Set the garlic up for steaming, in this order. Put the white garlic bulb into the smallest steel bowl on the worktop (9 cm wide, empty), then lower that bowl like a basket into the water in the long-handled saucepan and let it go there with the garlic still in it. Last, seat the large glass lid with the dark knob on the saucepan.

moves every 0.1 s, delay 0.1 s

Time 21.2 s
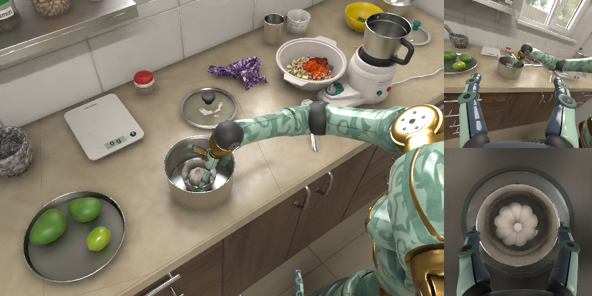C551 R488713395460592502505500600083t500449596i500549596e563684417 L521662303468507594592479533083t500550596i500451597e580700246

Rt500497499i500506497
Rt500497498i500500499
Rt500497498i500497501
Rt500499499
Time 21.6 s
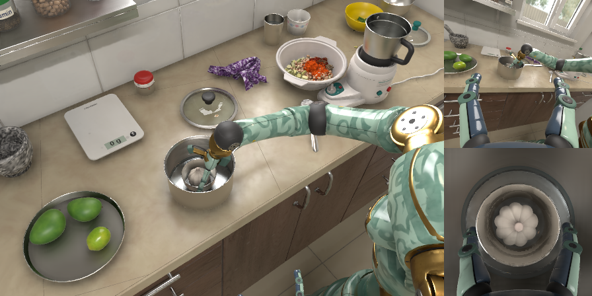C551 R488713395460592502505500600083t500445594i500556593e563684417 L521662303468507594592479533083t500550596i500451597e580700246

hold
Ri500499501
hold
hold
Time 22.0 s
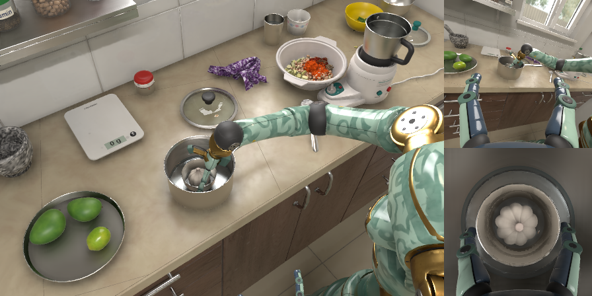C551 R488713395460592502505500600083t500444593i500554594e563684417 L521662303468507594592479533083t500550596i500451597e580700246

R501490500
R501480500
R501468501500501501500e494492501
R502458505500502501500
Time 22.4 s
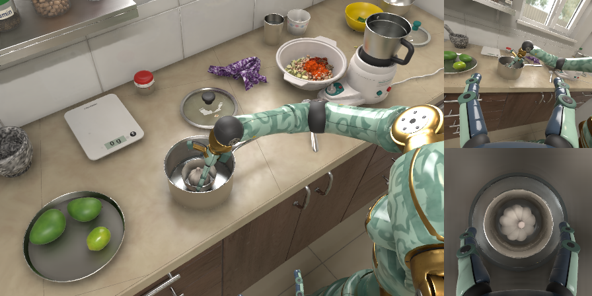C551 R488709395460592502505500600083t500444593i500554595e562682418 L521662303468507594592479533083t500550596i500451597e580700246

R504458516500504501500
R506464530501506501500
R508476541501507501500
R508487547500508502500
